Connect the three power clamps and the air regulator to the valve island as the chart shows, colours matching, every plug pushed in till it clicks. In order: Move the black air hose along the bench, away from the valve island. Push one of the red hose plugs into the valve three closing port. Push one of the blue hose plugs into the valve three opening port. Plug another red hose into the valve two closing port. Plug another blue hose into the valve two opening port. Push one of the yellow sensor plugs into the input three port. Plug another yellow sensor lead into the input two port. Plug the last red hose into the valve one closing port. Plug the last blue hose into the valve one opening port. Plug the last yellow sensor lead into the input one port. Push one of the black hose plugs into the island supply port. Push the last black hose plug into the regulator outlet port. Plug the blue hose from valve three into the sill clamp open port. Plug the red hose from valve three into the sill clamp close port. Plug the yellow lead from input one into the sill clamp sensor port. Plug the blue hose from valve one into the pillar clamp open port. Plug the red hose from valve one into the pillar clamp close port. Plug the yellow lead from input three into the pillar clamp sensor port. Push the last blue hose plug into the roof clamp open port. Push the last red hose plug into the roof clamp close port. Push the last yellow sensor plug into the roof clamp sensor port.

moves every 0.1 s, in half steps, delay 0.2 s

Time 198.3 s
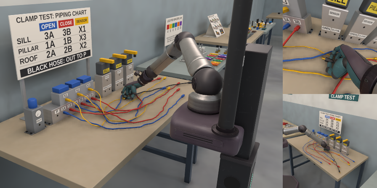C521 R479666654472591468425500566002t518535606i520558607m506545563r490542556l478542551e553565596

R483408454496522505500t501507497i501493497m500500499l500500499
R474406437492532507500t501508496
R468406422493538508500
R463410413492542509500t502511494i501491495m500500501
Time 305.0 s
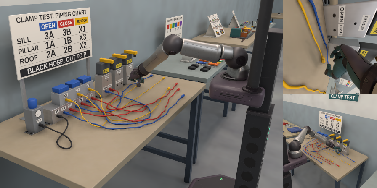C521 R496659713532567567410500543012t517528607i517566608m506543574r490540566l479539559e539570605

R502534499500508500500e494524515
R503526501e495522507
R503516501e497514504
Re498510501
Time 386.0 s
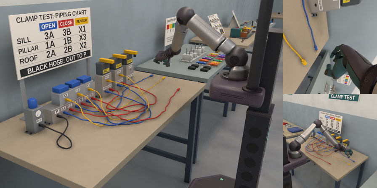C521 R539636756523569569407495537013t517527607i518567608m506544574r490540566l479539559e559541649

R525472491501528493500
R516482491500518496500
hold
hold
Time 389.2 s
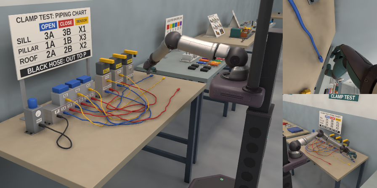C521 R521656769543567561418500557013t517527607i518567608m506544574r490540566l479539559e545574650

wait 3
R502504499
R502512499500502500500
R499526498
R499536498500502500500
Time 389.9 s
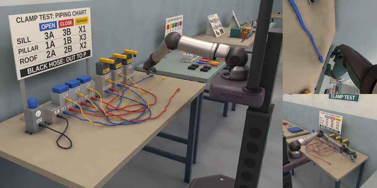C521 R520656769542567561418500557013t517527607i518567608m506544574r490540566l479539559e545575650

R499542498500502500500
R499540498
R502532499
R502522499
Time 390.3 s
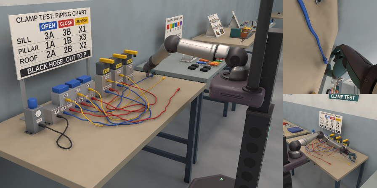C521 R520661769543567560419500558013t517527607i518567608m506544574r490540566l479539559e544580650

hold
hold
hold
Rt501505500i501495500
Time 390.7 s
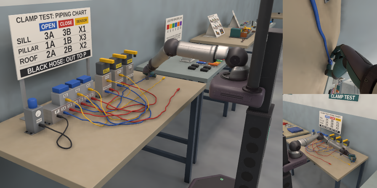C521 R520665769543567560419500558013t517527606i517567608m506544574r490540566l479539559e544584650

hold
Ri501495500
Ri500495500
Ri500495500
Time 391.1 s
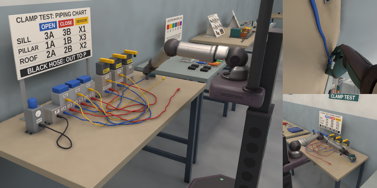C521 R520665769543567560419500558007t517531606i518563608m506544574r490540566l479539559e544584650

Rt500502500i500495500
Rt501501498i501497498
Rt501509495i502490494m500500498r500500498l500500498
Rt502516491i503484490m500500497r500500497
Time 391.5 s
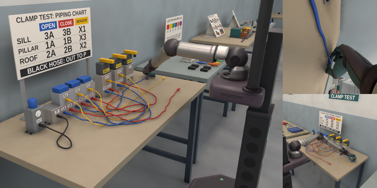C521 R519665769543567561419500558005t517532607i518560608m506544574r490540566l479539559e544584650

Rt502517491i503483490m500500497l501500497
Rt502519490i503482490m500500497r500500497
Rm500500497r500500497l501501497
Rm500500497
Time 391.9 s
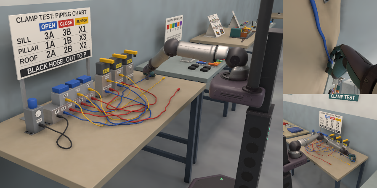C521 R520665769543567560419500558002t517534605i520559607m506544571r490540563l479539557e544584650

Rm500500497r500500497l500500498
Rt503519488m500500497l500500498
hold
Rm500500497r500501498l500501498
R506500499t503518489
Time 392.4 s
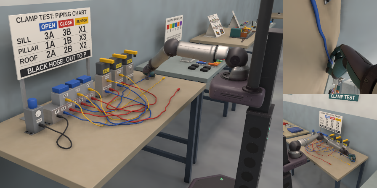C521 R520665768543567560419500558003t517534606i519559607m506544566r490540559l479540553e544584650

R506492499
R510476497501500497500t503517490i503484490m500501499r499501499l500501499
R512452493503498498500t502515491i503485491
R513436486507490496500t501511494i502490495m500501499r500501499l500501499
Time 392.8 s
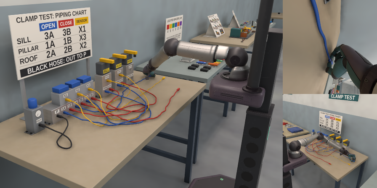C521 R520665768543567560419500558002t518534606i519559608m506544564r490541557l479541552e544584650

R514436476509478495500t500507496i501493497m500501499r500501499
R513448470509466495500r500502499
R510464465509460495500
R509476463509456495500
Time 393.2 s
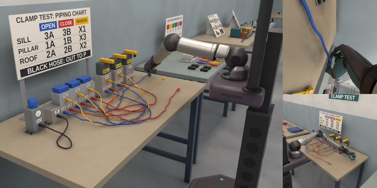C521 R522656766540564566415500552003t518534607i519559608m506545562r490542556l478542551e543576647

R506482462509454495500
R506484462509454495500
R509484463509454495500t501509495i502492496
R507484464508454498500t501511494i502490495
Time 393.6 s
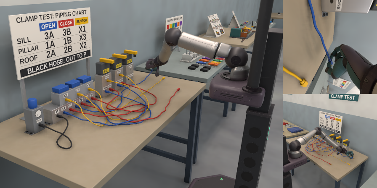C521 R522651761524559577405500530004t518533606i518558608m506546562r490543556l478542551e544568643

R507484464508454498500t501512493i502489494
R507484464508454498500t501514492i502487493
R509484463509454495500t501516491i502486492
R509484463509454495500t502516491i500485491
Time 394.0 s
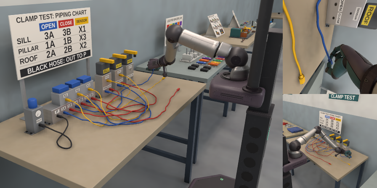C521 R522649756507555583400501507003t518534606i519558608m506546562r490543556l478542551e545564643

R507484464509454495500t503517491i499484490
R502486462507454496500t504518490
R494490457504454495500
R482498451501454493500
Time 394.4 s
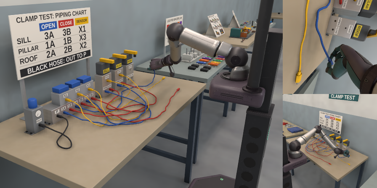C521 R522646749484550585403505478003t518534607i518558608m506546562r490543556l478542551e546561645

R468506442495454491500t502516490i503485491
R458512437491454489500t502518489i503484490
R449514432489454488500t502516490i503485491
R445516430489456488500t502518489i503484490
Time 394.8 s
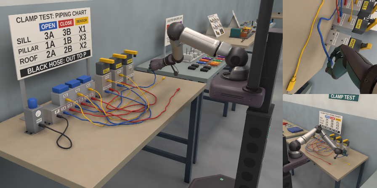C521 R518646741464551578412509454003t518534607i519558608m506546562r490543556l478542551e547561646

R444518428489456488500t502516490i502485491
R442518429489456488500t501512493i502490494
R441518432487456489500t501509495i502492496
R438522438489458488500t501511494i502491495
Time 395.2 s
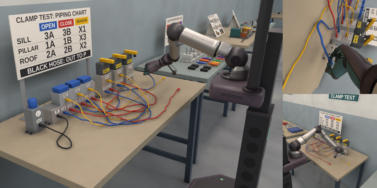C521 R508649729450558564427511433003t518534607i518558608m506546562r490543556l478542551e547561645

R432530448489464488500t501509495i501492496
R432534460491472489500
R436534476493482492500
R451528486494488494500
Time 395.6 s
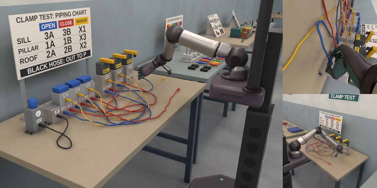C521 R497654718442566548445511417003t518533607i518558608m506546562r490543556l478542551e545565645

R465520494
R480512497
hold
hold
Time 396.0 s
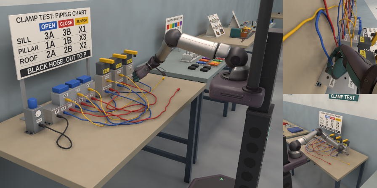C521 R489658716441569542451510414003t518533607i518558608m506546562r490543556l478542551e544570646

hold
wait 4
R500498500499500498500
R498498501500498496500
R494498506499496494500
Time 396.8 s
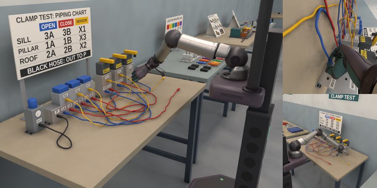C521 R488659716441569542451510413003t518533607i518558608m506546562r490543556l478542551e544571647

R490498508498496492500
R487498510496496493500
R485498511
R485498511
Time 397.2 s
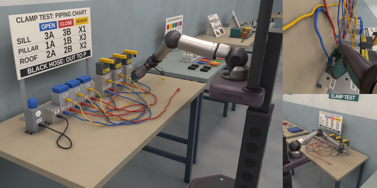C521 R487659716442571540453511413003t518533607i518558608m506546562r490543556l478542551e544572647

R487498510
R490498508
R491498505
R493496504
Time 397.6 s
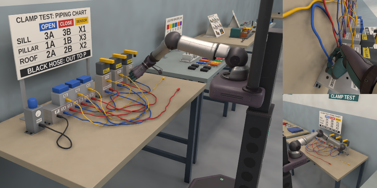C521 R484659718443573539454511412003t518533607i518558608m506546562r490543556l478542551e545574649

R493494504
Ri502491495
R497494502t500512494i502490494
Rt500513493i502488493
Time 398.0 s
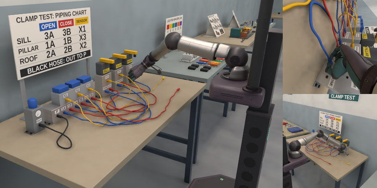C521 R483659719444573538454511412003t519533607i518558608m506546562r490543556l478542551e545575650

Rt500515492i502487492
Rt500517491i503485491
Rt500518490i502484490
Rt501518489
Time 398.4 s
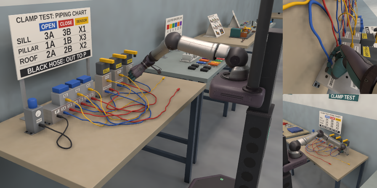C521 R483659719444573539454511412003t519534606i519558608m506546562r490543556l478542551e545575650

Rt503518490
hold
hold
hold
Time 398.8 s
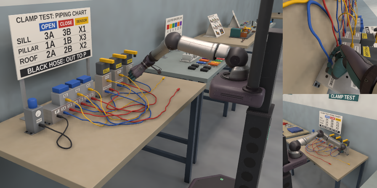C521 R483659719444573539454511412003t518534607i520557608m506546562r490543556l478542551e545575650

R496496500t503521487i503482488m500500501
R492494502499500503500t503524484i504480485
R489494504497500506500i504479485
R489492509493500508500
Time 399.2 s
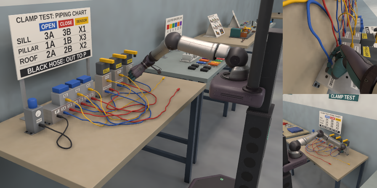C521 R482659719444573538454511412003t518533607i519558608m506546563r490543556l478542551e545575650

R490494510492500511500
R488492511492500514500
R486494512490500515500
R488492511490500515500
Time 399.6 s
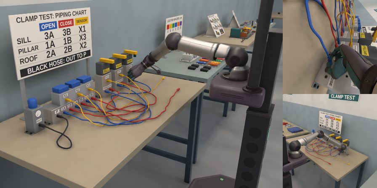C521 R481658719440572536454506411003t520533607i519558608m506546563r490543556l478542551e546576652

R489494513490500515500
R489496513491500517500
R492498511492502514500
R494498510493502513500
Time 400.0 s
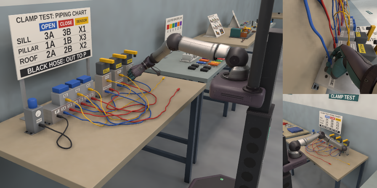C521 R480658720435569531454497411003t522534607i519558608m506546563r490543556l478542551e548578656

R494496510
R495496512
R496496514
R497498515499502503500
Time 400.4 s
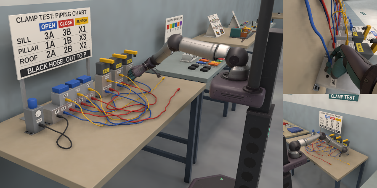C521 R480658720431567529454491411003t521534606i519558608m506546563r490543556l478542551e549579660

hold
hold
hold
hold
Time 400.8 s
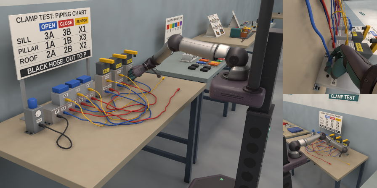C521 R480658720431566528455490411002t521535606i519559608m506546563r490543556l478542551e550580660

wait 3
R496498509t499512493i502487493
R498498505500500500500t500499500i500499500
R499498503t500498500i500502500
R502498499t500495501i500504500
Rt499493501i500506500m500499503r500499502l500499502
Rt498496500i500505499m500499505r500496503l501498506
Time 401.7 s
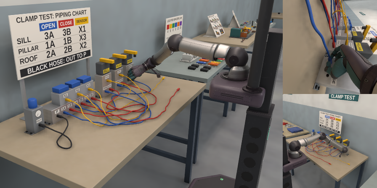C521 R479658721430566528454490411004t522534606i518560608m506546563r490543556l478542551e550580660

R505490497t497498500i500502499m500500506r500499505l500499504
R507482496m500500506r500499503l501498504
R511466496t498500500m500499505r500501505l501498504
R516452496m500499504l501499504e496470484
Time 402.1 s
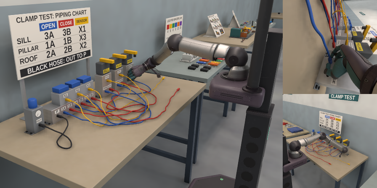C521 R480658721431566529454490412012t520529606i518566608m506544567r490540558l478540554e550579660

R519444496r500501503l500500502
R519448496r500500502l500501501
R514458497m500500501
R511470499
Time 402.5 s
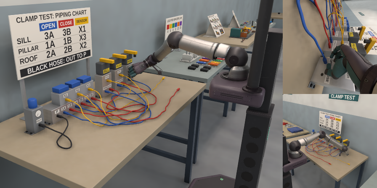C521 R482652720431566528454490411011t518529606i518566607m506544573r490541564l479539559e549574658

R506482499r500499501
hold
hold
hold
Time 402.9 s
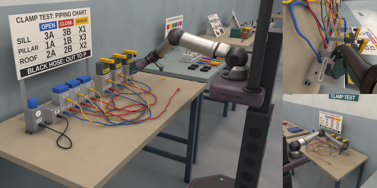C521 R483646720431566529454490412011t518529606i518566607m506544574r490541565l479539560e549570656

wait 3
R510496497t499499500i499501500
R520494491
R541488479t500499500
R559486470500504500500
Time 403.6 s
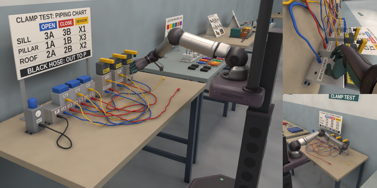C521 R483646719431566528454490412011t518529606i518566607m506544574r490540566l479539560e549570656

R578484463499514498500
R585484459501526497500
R583490465501538497500
R573494471501544497500
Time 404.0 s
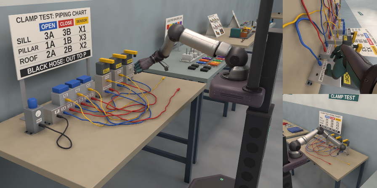C521 R493644715432566531451490414012t517528606i517567608m506544574r490540566l479539560e549564652

R565498477500548496500e497454437
R561500482500548496500
R559500483502548495500
R559500483502548495500
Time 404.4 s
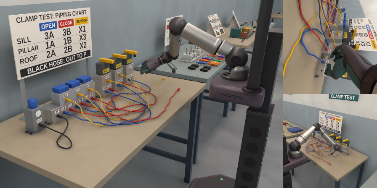C521 R505643711443567547431491428012t517528606i517567608m506544574r490540566l479539560e549553642

R559498483501548497500
R561498482501548497500
R561500482501548497500
R561500482502548495500
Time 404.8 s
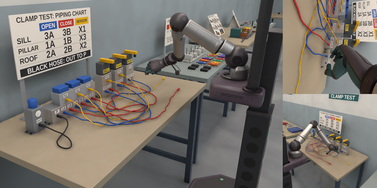C521 R514643709457568559416493446012t517528606i517567608m506544574r490540566l479539560e549547633

R559500483502550495500
R559500483502550495500e505482431
R559500483501550497500e502490430
R561498482501548497500e502494430
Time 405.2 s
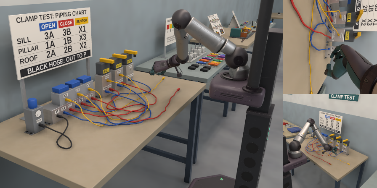C521 R526643706479568570403496475012t517528606i517567608m506544574r490540566l479539560e550542623

R562498484501548497500
R560498485502548495500
R560500485502548495500
R559500483502548495500
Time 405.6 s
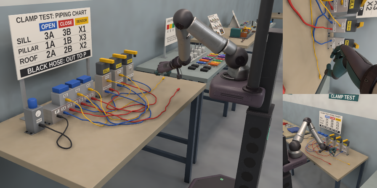C521 R535643704497568573400497498012t517528606i517567608m506544574r490540566l479539560e551541612

R565506482501550497500
R567512481501548497500
R573532480501540497500
R572550481501528497500
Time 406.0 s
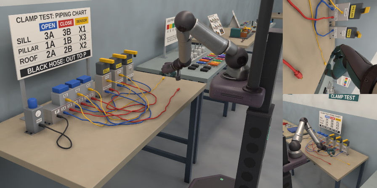C521 R547643701521568571404499529012t517528606i517567608m506544574r490540566l479539560e551542601

R564558483
R552556487
R536542491
R527530494
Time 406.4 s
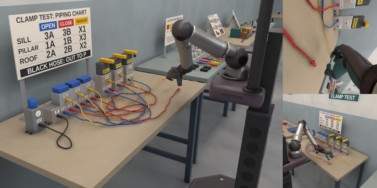C521 R558651698532567567410500543012t517528606i517567608m506544574r490540566l479539560e548551594

hold
R508508498
R504502500
hold
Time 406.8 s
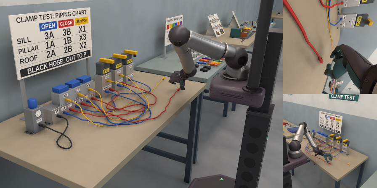C521 R562656696533567567410500544012t517528606i517567608m506544574r490540566l479539560e545558595

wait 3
R503506501
R503514501
R503528501
R501536502501498502500
R503542501
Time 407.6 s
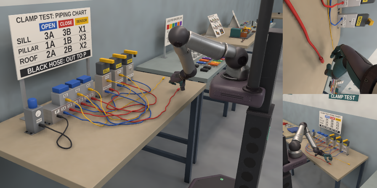C521 R562657696533567567410501544012t517528606i517567608m506544574r490540566l479539560e544559595

R503540501
R503532501
R503524501
hold
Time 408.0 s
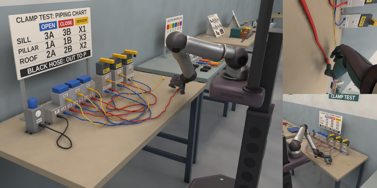C521 R562663697532567567410500543012t517528606i517567608m506544574r490540566l479539560e542566596

hold
hold
Rt501504501i501495501
hold
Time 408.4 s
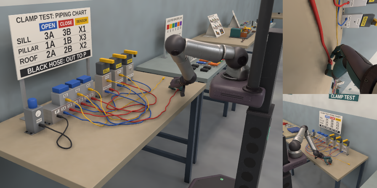C521 R562665697532567567410500543012t517528606i517567607m506544574r490540566l479539560e541569596

hold
Rt501502500i501495500
Ri501494500
Rt501502500
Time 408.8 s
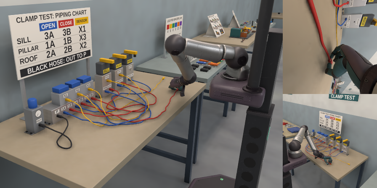C521 R562665697531567567410499543008t517531606i518564608m506544574r490540566l479539560e541569596

Rt501497500i501495500
Rt500498500i500499500
Rt501506497i501493496m500500499r500500499l500500499
Rt502515493i503486492m500500497r500500497l500500497
